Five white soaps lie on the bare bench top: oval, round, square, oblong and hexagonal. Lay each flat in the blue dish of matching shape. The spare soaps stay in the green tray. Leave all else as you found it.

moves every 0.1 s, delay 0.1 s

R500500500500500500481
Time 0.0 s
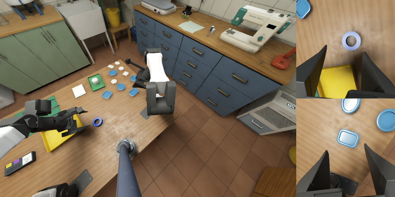C559 R477631361458591503522507597075 L415637301523591535530527409075

R499500502501498500500
R497500505503495499500
R494499510506492498500
R491500516508488497500
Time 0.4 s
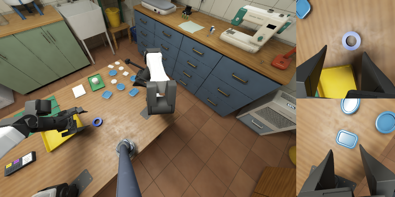C559 R476631363459591504517504599056 L415637301523591535530527409075

R490501520510486497500
R489501522511484497500
R489501522511484496500
R488501522511483496500
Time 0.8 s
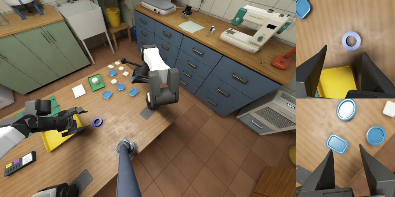C559 R473632369461592507498492600056 L415637301523591535530527409075

R488501522511483496500
R488502522511484496500
R488502522512484497500
R488502522511483497500
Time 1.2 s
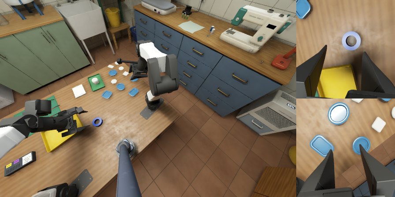C559 R468632378464592512476478594056 L415637301523591535530527409075

R488501522511483496500
R488501522511484496500
R487502522511484496500
R487502522511483496500
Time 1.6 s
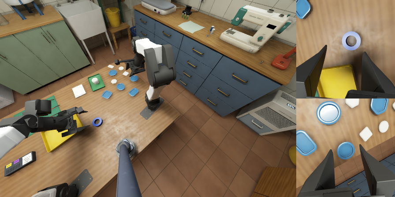C559 R463633386465592517454467582056 L415637301523591535530527409075

R487502522511483497500
R488502522511484497500
R487502522511484496500
R487502522511483496500
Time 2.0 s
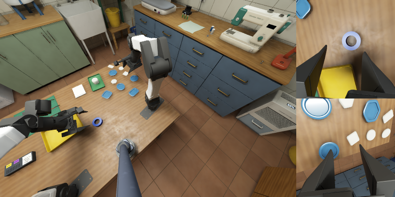C559 R458634394464591522435459564056 L415637301523591535530527409075

R487502522512483496500
R488503522511484496500
R487503521511484496500
R487503522511483497500
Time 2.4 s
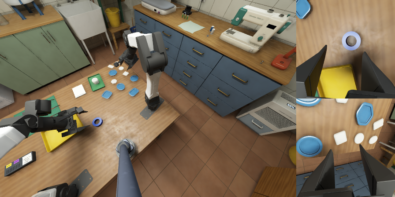C559 R454635402463589527421455541056 L415637301523591535530527409075

R486502522511483497500
R486502522511483496500
R486503521511483496500
R486503520511483497500
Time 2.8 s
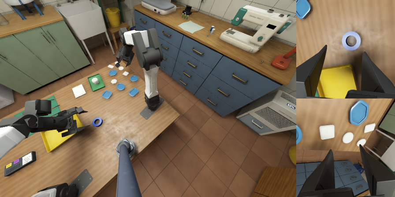C559 R449636410461586531412455515056 L415637301523591535530527409075

R486504521511484497500
R486503521511484497500
R486504521511483497500
R486504521511483497500
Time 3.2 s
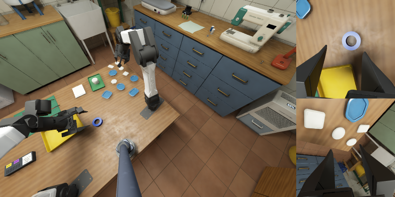C559 R444637418457583535410458488056 L415637301523591535530527409075

R486505520511483497500
R486504520511483497500
R486504520511483497500
R485505520511483497500
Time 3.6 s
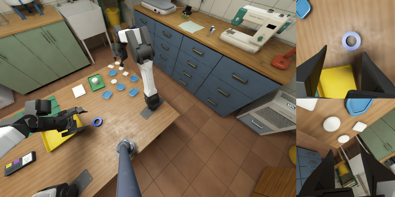C559 R438639427452580537415468459056 L415637301523591535530527409075

R485506519511483497500
R485506519510483497500
R486506519510483497500
R486507520511483497500
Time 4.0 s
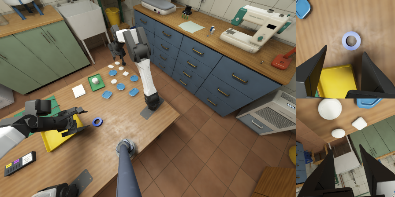C559 R434641434448577536424478439056 L415637301523591535530527409075

R487509519511484497500
R487510518510484497500
R488511517509485497500
R489511515508487498500
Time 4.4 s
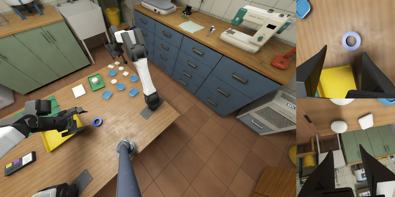C559 R429644441444575535439491422056 L415637301523591535530527409075

R492512510505491498500
R494513505503494499500
R496511502
hold
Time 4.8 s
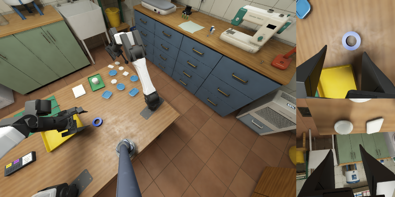C559 R427648444442574534447498415056 L415637301523591535530527409075

R498504499500499500500
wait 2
R499505498
R500507497
R501512495500498500500
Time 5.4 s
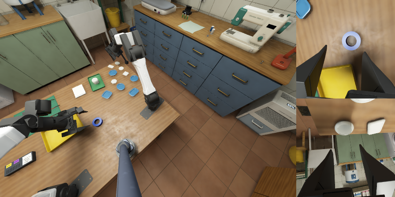C559 R428649445442573535447498415056 L415637301523591535530527409075

R502516495
R501517495499498500500
R500516498
R500513500
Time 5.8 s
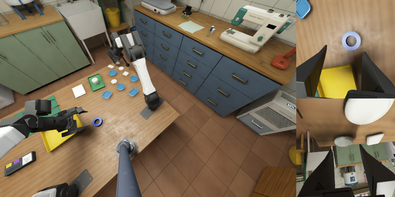C559 R429655443442574533449497414056 L415637301523591535530527409075

R501512500
R501510499
hold
R502507499
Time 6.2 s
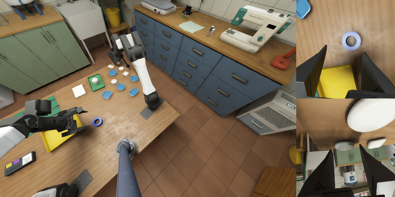C559 R428658443441573534449498414056 L415637301523591535530527409075

hold
hold
R501505499499499500478
hold
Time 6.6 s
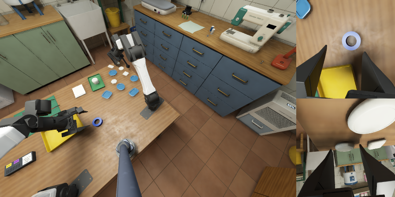C559 R429658443441573534449498414056 L415637301523591535530527409075

hold
R501506499499500499494
hold
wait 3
R500496498
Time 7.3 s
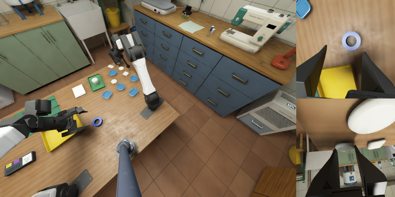C559 R428658443441573533449498414037 L415637301523591535530527409075

R500485494500501500500
R504475483500503500500
R506466470500504500500
R508466458501505500500
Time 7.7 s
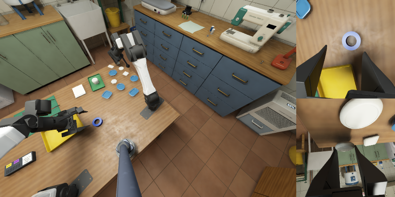C559 R430651437442574534446497416037 L415637301523591535530527409075

R510473452501506501500
R513484447500507500500
R515491446500508500500
R516495445500509500500
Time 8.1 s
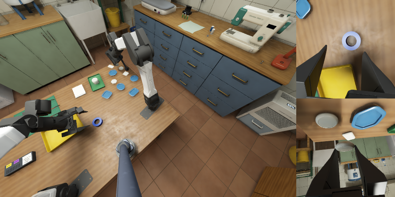C559 R433643419445574539440497420037 L415637301523591535530527409075

R516497444500509500500
R515499445500508500500
R516502445501508500500
R516506447500508499500
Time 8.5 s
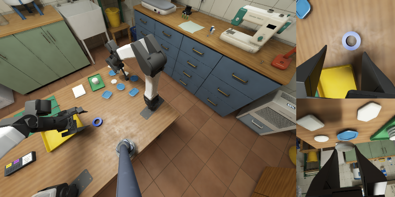C559 R439643397449574544432497427037 L415637301523591535530527409075

R516510448500507499500
R513512457500506500500
R511512467501505500500
R506511480501504500500
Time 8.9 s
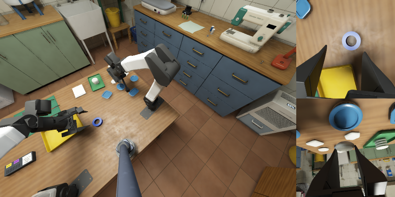C559 R445647376454574549425497434037 L415637301523591535530527409075

R503509489
R501505496
hold
hold
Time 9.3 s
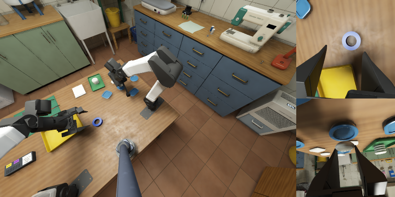C559 R446650374455575549424498435037 L415637301523591535530527409075

R500504500500501501500
R500509500499501500500
R499513499499501500500
R499512499
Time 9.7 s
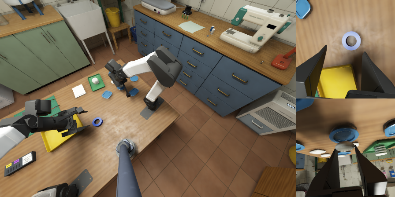C559 R446652373456575549424497435037 L415637301523591535530527409075

R500511500499501501500
R499508500
R499505500
R500503501500501500500
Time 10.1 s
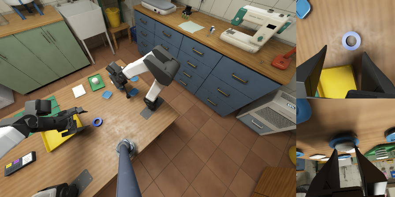C559 R445656373456575549423496436037 L415637301523591535530527409075

hold
R500502500
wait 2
R500501500500500500510
R500501500500500500506
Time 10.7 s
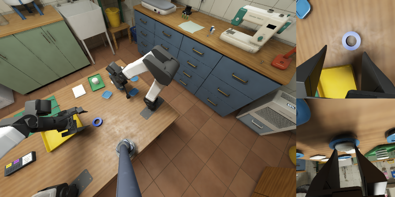C559 R445656373456575549423496436037 L415637301523591535530527409075

hold
hold
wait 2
R499492501
R498482503500499500520
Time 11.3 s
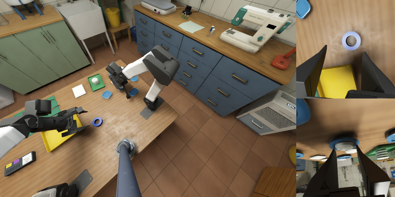C559 R445656373456575549423496436043 L415637301523591535530527409075

R491473508501497500500
R483471515501497500500
R473480524501496501500
R468494530501495501500
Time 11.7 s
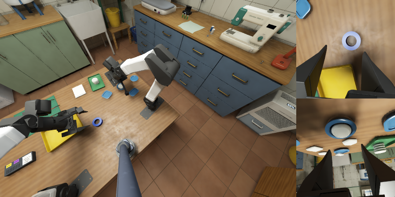C559 R442648376455575548425497434063 L415637301523591535530527409075

R471510527500495500500
R477517521500495500500
R487518512
R494514506500499500500
